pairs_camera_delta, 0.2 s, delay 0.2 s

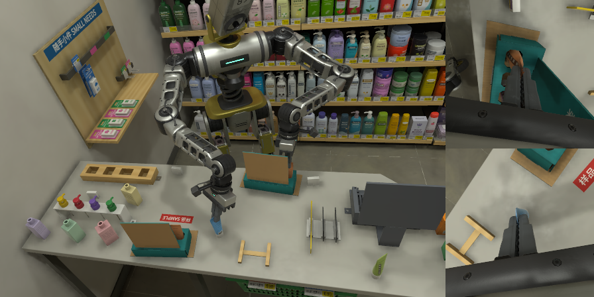R -23 230 1110, -12 85 51, -64 -46 62, 2. L 243 58 1229, 8 84 53, -34 53 -78, 2. Base. Camera 1027, -15 -71 -68

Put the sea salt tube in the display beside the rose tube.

R: position x=-1 y=-6 z=-5 rotation rx=-0.1 ry=-0.4 rz=-0.3 grip=+3 | L: position x=+0 y=+0 z=+0 grip=+11 | base forward=+0 left=+0 turn_left=+0.0
